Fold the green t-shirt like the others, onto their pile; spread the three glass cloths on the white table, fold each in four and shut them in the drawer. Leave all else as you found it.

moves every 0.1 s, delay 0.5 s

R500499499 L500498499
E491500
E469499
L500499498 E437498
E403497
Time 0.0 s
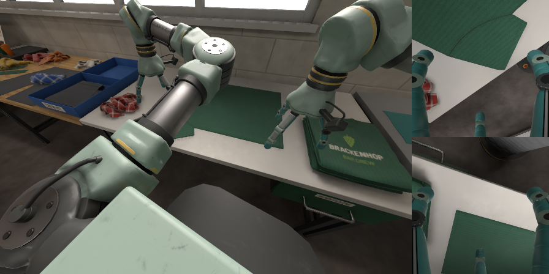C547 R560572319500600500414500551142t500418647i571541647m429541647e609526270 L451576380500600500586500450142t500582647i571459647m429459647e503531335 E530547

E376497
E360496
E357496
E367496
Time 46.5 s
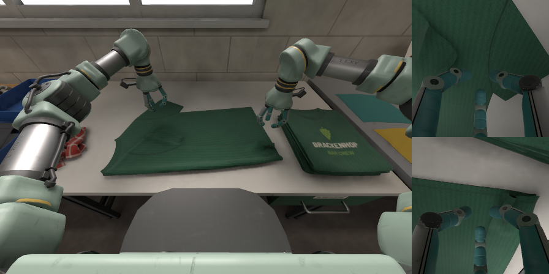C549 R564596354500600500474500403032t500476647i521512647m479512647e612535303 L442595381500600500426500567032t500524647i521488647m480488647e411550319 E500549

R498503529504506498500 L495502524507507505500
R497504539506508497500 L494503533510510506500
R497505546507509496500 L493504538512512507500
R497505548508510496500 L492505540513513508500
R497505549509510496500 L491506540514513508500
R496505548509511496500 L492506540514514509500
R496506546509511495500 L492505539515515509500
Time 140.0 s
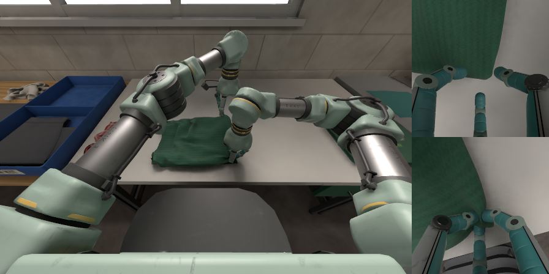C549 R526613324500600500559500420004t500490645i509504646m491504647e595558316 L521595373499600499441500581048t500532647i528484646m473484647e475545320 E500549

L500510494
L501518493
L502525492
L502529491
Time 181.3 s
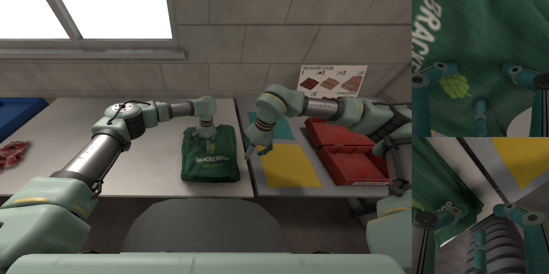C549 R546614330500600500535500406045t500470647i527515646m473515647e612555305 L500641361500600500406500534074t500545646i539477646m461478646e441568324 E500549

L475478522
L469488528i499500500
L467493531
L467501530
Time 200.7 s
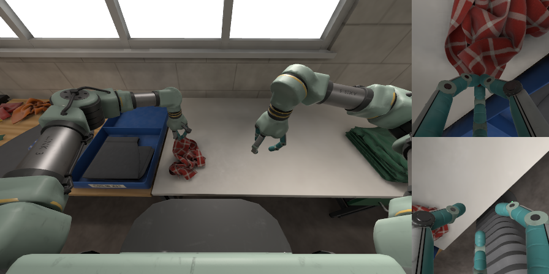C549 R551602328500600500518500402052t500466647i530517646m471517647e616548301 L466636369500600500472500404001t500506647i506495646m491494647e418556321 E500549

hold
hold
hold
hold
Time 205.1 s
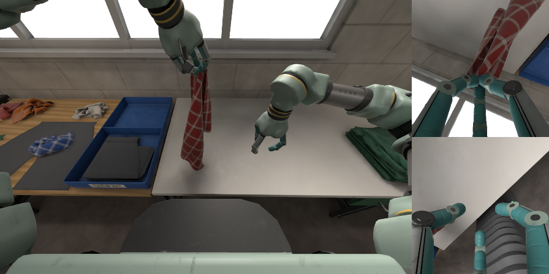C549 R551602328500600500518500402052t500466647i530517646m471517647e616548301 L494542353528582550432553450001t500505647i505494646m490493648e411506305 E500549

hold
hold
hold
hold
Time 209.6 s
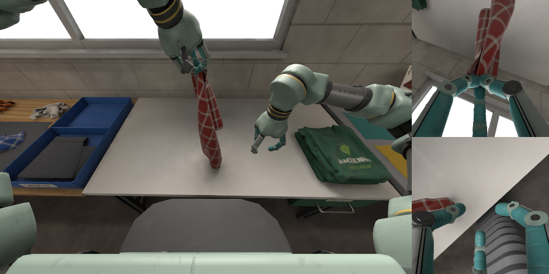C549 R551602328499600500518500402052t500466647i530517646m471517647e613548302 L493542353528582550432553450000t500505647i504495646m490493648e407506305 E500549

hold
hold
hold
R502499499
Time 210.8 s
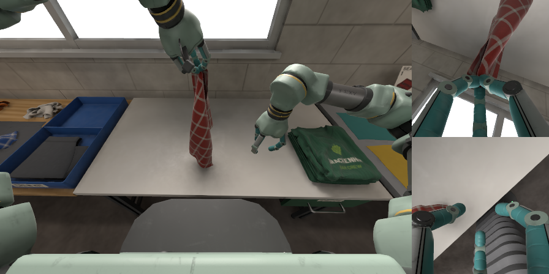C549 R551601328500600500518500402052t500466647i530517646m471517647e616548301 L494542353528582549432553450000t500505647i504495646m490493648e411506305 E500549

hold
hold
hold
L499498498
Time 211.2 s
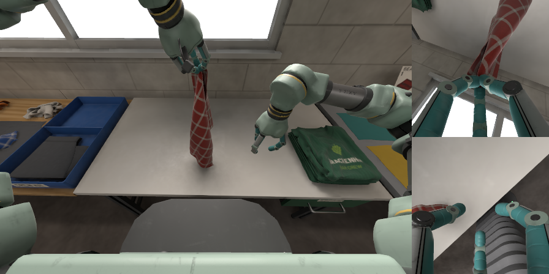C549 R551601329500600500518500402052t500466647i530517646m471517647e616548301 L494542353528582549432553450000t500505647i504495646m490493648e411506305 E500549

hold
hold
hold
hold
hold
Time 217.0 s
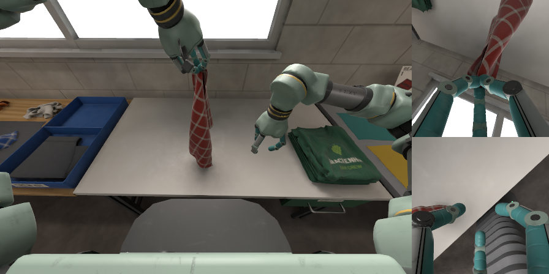C549 R551601329500600500518500402052t500466647i530517646m471517647e616548301 L494542353528582549432553450000t500505647i503496645m490493648e411506305 E500549

R498499498502499502500t500498500i502501500m498501500 L499496498500501501500
R497500498504498504500 L499493498501503502500
R495501499506497507500 L499489498501505503500
R494502499508496510500 L500486498502507504500
R492503499510495512500 L500484499502508505500
R492504498511495512500 L500483499502509506500
R492503499511495512500 L499484499502509506500
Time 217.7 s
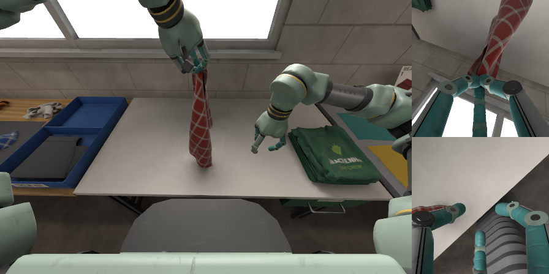C549 R551601328499600501518501402053t500466647i530517646m470517647e616548301 L494542353528582549432553450000t500505647i504496645m490493648e411506305 E500549

R492503499511495512500 L499485499502509506500
R492503499511495513500 L499487499502509506500
R491504499511495513500 L499488499501509506500
R492503499511495513500 L499489498501509506500
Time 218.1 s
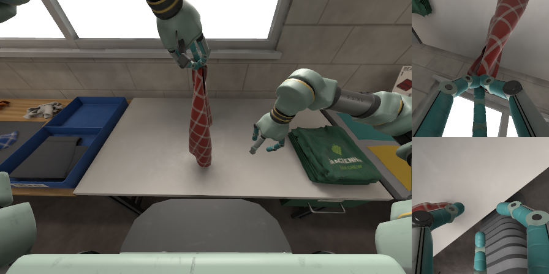C549 R549602329490599508522510403056t500464647i531518646m469518647e620552298 L494538353528583549427551455000t500505647i503496645m490493648e412505305 E500549

R492503499510495512500 L499491498502509505500
R492503499509495511500 L499493498502510506500
R493503499508496509500 L498495499503511506500
R495502499506497507500 L498497499503512507500
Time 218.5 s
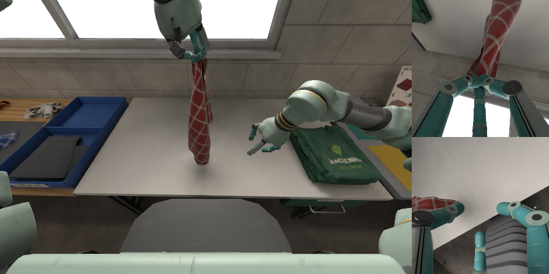C549 R546604329476595519525525407056t500464647i531518646m469518647e625558292 L494534353527584548419547464000t500505647i503496645m490493648e413503304 E500549

R496501499505498505500 L498498499504514507500
R496500499504498505500 L499498499504514507500
R496500499504499504500 L499498499504515507500
R496500499504499504500 L499498499504515508500
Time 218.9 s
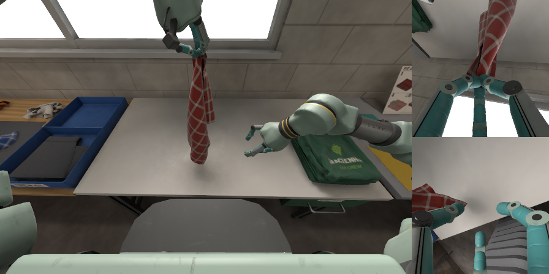C549 R543605330462588528526539412056t500464647i531518646m469518647e629563285 L494531353527585546413542474000t500505647i503496645m490493648e414502305 E500549

R497500499503499504500 L499498498504515508500
R497500499503498504500 L499498498504514508500
R497501499503498504500 L499498499504514508500
R497501499504498504500 L499498499504515507500i467522463
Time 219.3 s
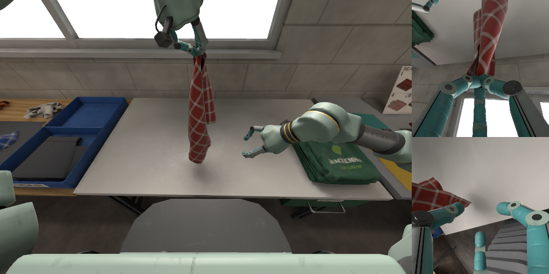C549 R542606330454583532525547415056t500464647i531518646m469518647e632566280 L494530353527585545407534490000t500505647i503496645m490493648e415504306 E500549

R496501499504498504500 L499498499504515507500
R496500499504498504500 L498498498504515507500
R496500499 L498498498504515508500
R497500499503499503500 L499498498504515508500
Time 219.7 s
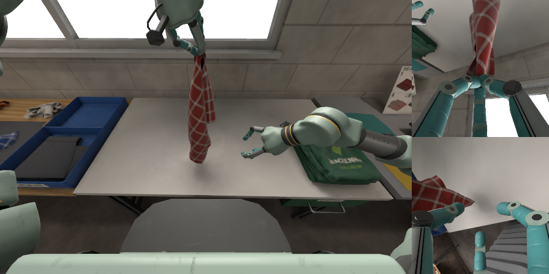C549 R541606330450580534524550417056t500464647i531518646m469518647e633567278 L494530353526585545404527505000t500505647i503496645m490493648e415505307 E500549

R497500499503499504500 L499498498504515508500
R497500499504498504500 L499498499504514507500
R496501499504498504500 L498498499504514507500
R496501499504498504500 L498498499504514507500
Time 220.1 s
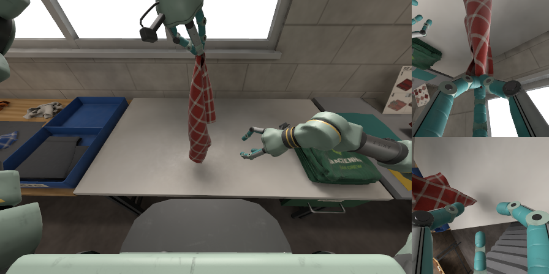C549 R540607330446576536524555420056t500464647i531518646m469518647e634568276 L494530353527586544404518522000t500505647i503496645m490493648e416506308 E500549

R496501499503499504500 L498498499504515508500
R497500499503499504500 L499498499504515508500
R497500499503499504500 L499498498504515508500
R497500499503498504500 L499498498504515508500
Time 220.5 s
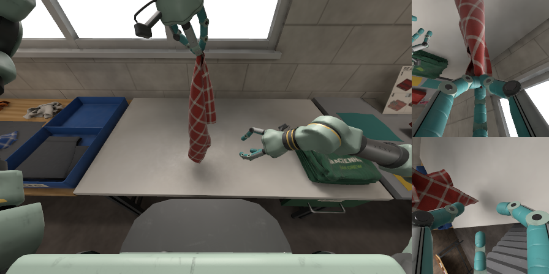C549 R539607330443573538522558422056t500464647i531518646m469518647e634569274 L494530353526586543408509539000t500505647i503496645m490493648e417507309 E500549

R496500499504498504500 L499498498504515507500
R496501499504498504500 L499498498504515507500
R496501499504499503500 L499499498504515507500
R496500499503499503500 L499499499504515508500
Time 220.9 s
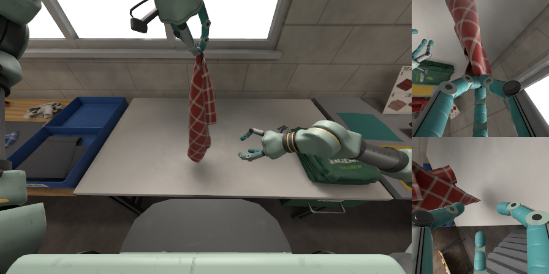C549 R538608330439568540521562425056t500464647i531518646m469518647e635571272 L494530353526587543416499554000t500505647i503496645m489493648e417509310 E500549

R496500499503499504500 L499499499504514508500
R497500499503498504500 L499498499504514508500
R497501499504498504500 L498498498504514508500
R497501499504498504500 L498498498504515507500
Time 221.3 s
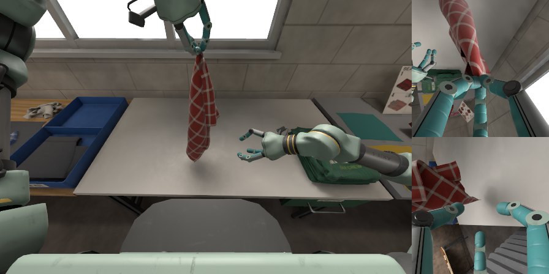C549 R537608331435564541520566428056t500464647i531518646m469518647e636572270 L494529353526587542426490567000t500505647i503496645m489494648e418510311 E500549

R496500499504499504500 L498498498504515507500e505509506
R496500499503499504500 L498499499504515507500
R496500499503499503500 L499499499504515508500
R497501499503498503500 L499498499504515508500
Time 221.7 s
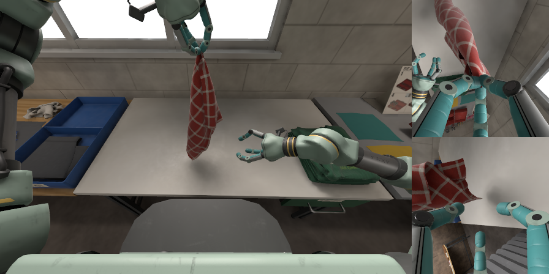C549 R537609331432560542518569430056t500464647i531518646m469518647e636573268 L494529353525588541439481577000t500505647i503495645m489494648e420511312 E500549

R497501499503498504500 L499499498504515508500
R497501499503498504500 L499499498504515507500
R496500499504499504500 L499499498504514507500
R496500499503499503500 L499498499503512506500
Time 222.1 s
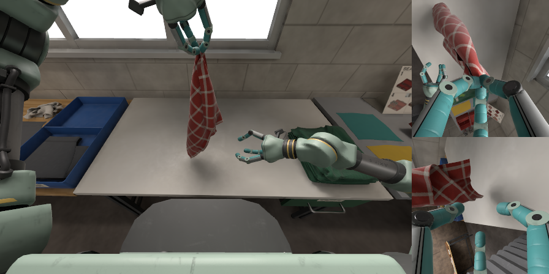C549 R536609331429555543516573433056t500464647i531518646m469518647e636574267 L493529353525588541455473585000t500505647i503495645m489494648e420513313 E500549

R497500499503499502500 L498498499503509505500
L498498499502506503500
L499499498
hold
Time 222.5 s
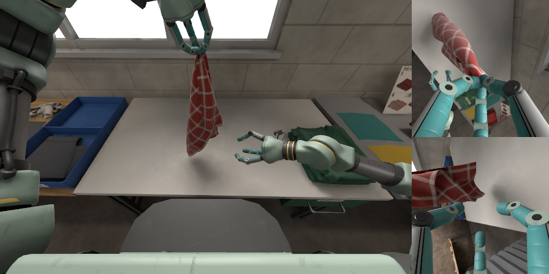C549 R535609331425551543514576436056t500464647i531518646m469518647e637575266 L494529353524588541472466590000t500505647i502495645m488494648e422514314 E500549

hold
hold
hold
hold
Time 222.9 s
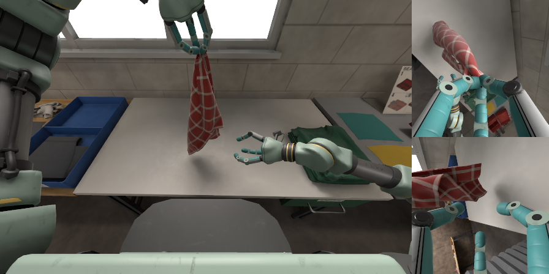C549 R534610331424547544513578439056t500464647i531518646m469518647e637576265 L494529353523588541485462591000t500505647i502495645m488494648e422515315 E500549

L497498498
hold
hold
hold
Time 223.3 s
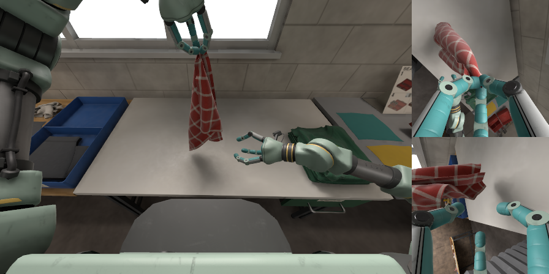C549 R534610331424547544513578439056t500464647i531518646m469518647e637576265 L494529353523588541486461591000t500505647i502495645m488495648e423515315 E500549

hold
hold
hold
hold
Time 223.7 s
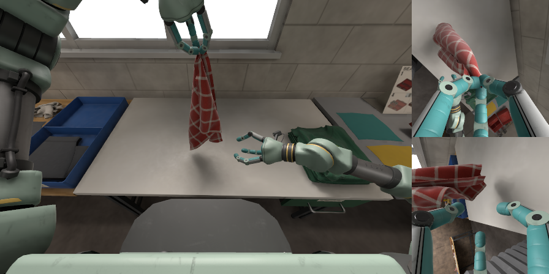C549 R534610331424547544513578439056t500464647i531518646m469518647e637576265 L493529353523588541486461591000t500505647i502495645m488494648e422515315 E500549

hold
hold
hold
hold
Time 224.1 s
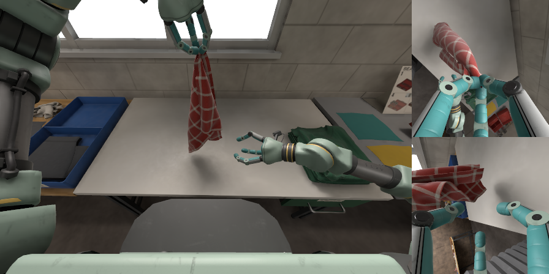C549 R534610331424547544513578439056t500464647i531518646m469518647e637576265 L493529353523588541486461591000t500505647i502495645m488494648e422515315 E500549

hold
hold
hold
hold
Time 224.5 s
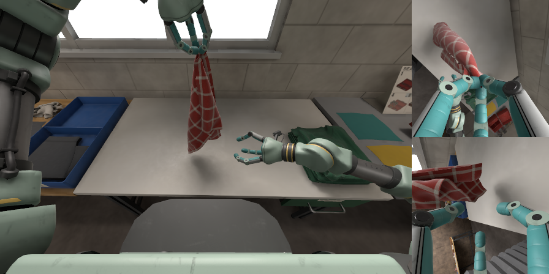C549 R534610331424547544513578439056t500464647i531518646m469518647e637576265 L493529353523588541486461591000t500505647i502495645m488494648e422515315 E500549

hold
hold
hold
hold
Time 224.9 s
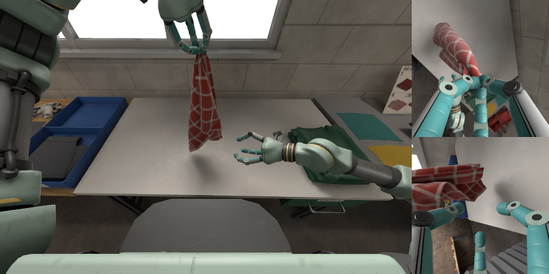C549 R534610331424547544513578439056t500464647i531518646m469518647e637576265 L493529353523588541486461591000t500505647i502495645m488494648e422515315 E500549

hold
hold
hold
hold
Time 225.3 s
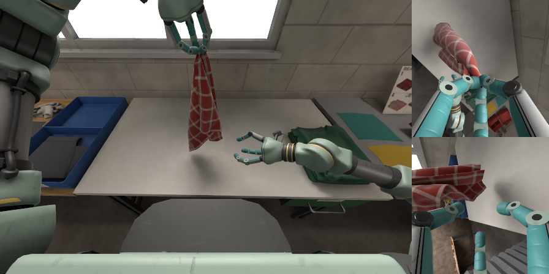C549 R534610331424547544513578439056t500464647i531518646m469518647e637576265 L493529353523588541486461591000t500505647i502495645m488494648e422515315 E500549

hold
hold
hold
hold
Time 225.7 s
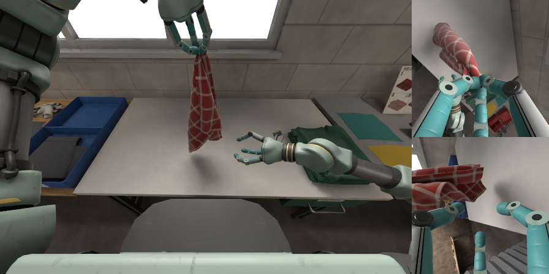C549 R534610331424547544513578439056t500464647i531518646m469518647e637576265 L493529353523588541486461591000t500505647i502495645m488494648e422515315 E500549

hold
hold
hold
hold
hold
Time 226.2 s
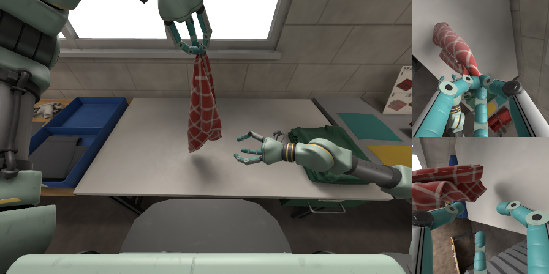C549 R534610331424547544513578439056t500464647i531518646m469518647e637576265 L493529353523588541486461591000t500505647i502495645m488494648e422515315 E500549

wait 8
R498499505500498501500t500504500i498499500m503498500
R498501512500495502500t500505499i495497499m506497499
R499502523500492502500t500516495i481489494m519489493
R500503530500489503500t500503499i498499499m503498499e488508522
R499503536500487503500t500497501i502501501m497502501
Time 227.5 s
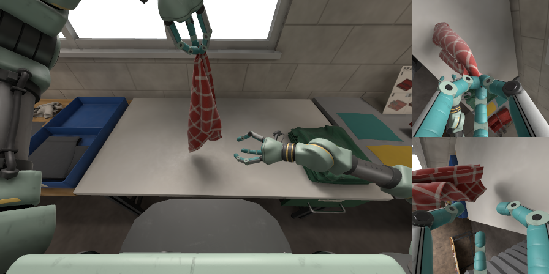C549 R534610331424547544513578439056t500464647i531518646m469518647e637576265 L493529353523588541486461591000t500505647i502495645m488494648e422515315 E500549

R499503538500485505500i507504503
R499504539501484505500
R499504538501482506500
R498505535501481506500
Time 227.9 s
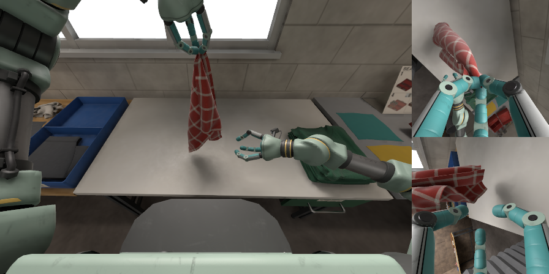C549 R534611336420546539515578440033t500475644i521512644m480512644e636576267 L493529353523588541486461591000t500505647i502495645m488494648e422515315 E500549

R498505531501480506500
R495506523501482506500
R491509514501484505500
R482511506501489503500
